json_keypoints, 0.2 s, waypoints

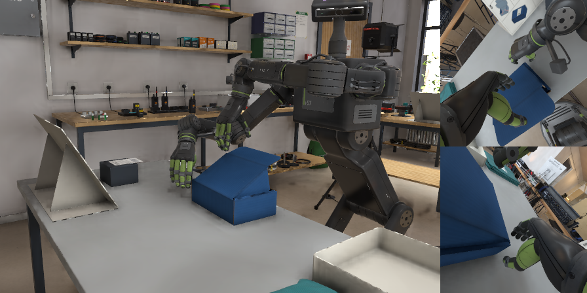R 570 -69 845, 10 16 -98, 50 85 19, 52, tips 15 13 124, 21 81 126, 4 81 125, -12 82 121, -27 83 109. L 432 -3 989, -36 0 -93, -93 1 36, 81, tips 15 1 125, 21 -95 126, 4 -95 126, -13 -96 122, -28 -95 107. Base. Camera 1013 1016 1202, -45 -87 -20, -89 46 1
{"right": {"points": [558.1, -87.9, 962.5, 551.9, -99.3, 837.9, 587.8, -38.2, 851.4], "thumb": [14.9, 13.5, 124.0], "index": [20.8, 80.5, 125.6], "middle": [4.3, 80.7, 125.4], "ring": [-12.1, 81.6, 121.4], "little": [-27.2, 82.7, 109.4]}, "left": {"points": [474.3, -3.5, 1100.8, 384.3, -2.3, 1006.7, 479.0, -3.4, 970.6], "thumb": [14.9, 1.5, 124.6], "index": [20.9, -94.8, 125.8], "middle": [4.2, -94.9, 125.5], "ring": [-12.5, -95.6, 122.0], "little": [-27.7, -95.1, 107.0]}, "base": [0.0, 0.0, 0.000]}

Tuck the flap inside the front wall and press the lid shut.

{"right": {"points": [550.3, -80.9, 947.9, 546.0, -90.2, 823.0, 578.9, -28.0, 838.0], "thumb": [14.8, 13.2, 124.0], "index": [20.8, 80.1, 125.6], "ring": [-12.2, 82.3, 121.3]}, "left": {"points": [474.8, -3.2, 1100.6, 384.7, -2.1, 1006.5, 479.2, -3.2, 970.4], "thumb": [15.0, 1.1, 124.7], "index": [20.9, -94.5, 125.7], "middle": [4.2, -95.0, 125.5], "ring": [-12.5, -95.3, 122.0], "little": [-28.0, -96.2, 106.6]}}
